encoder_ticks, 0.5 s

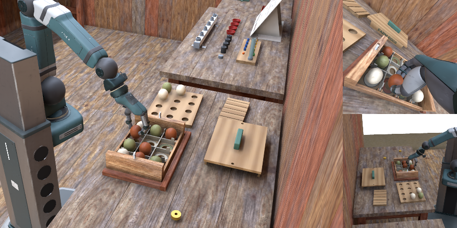R joints 82 -12 134 21 0, 129 -395 75, 0 0 -100, 13 -99 0, 34, tips 15 23 125, 22 72 125, 4 72 126. Torso joints 469. Base. Camera -700 -1158 858, 68 50 -54, 62 -78 6
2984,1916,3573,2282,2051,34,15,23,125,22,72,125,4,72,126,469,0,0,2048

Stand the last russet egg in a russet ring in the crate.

2985,1923,3586,2259,2041,19,16,35,122,21,65,124,5,67,124,469,0,0,2048
